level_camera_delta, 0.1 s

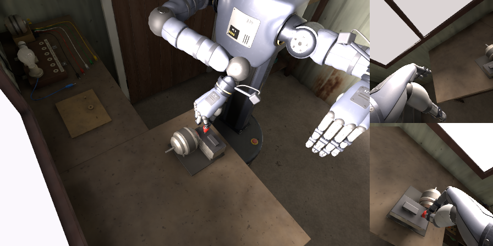R 113 711 505, 0 100 0, -81 0 -58, 0, tips 15 38 125, 17 49 125, 6 44 73, -10 41 65, -21 39 59. L 357 481 337, 0 100 0, 71 0 71, 96, tips 15 12 123, 21 -106 124, 4 -106 125, -13 -107 122, -28 -104 102. Base. Camera 1652, 4 81 58, 100 -5 0

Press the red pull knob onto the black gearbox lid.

R499512500500500500500t501507498i500497499m500500499r500500499l500500499 L499501499 B500500500
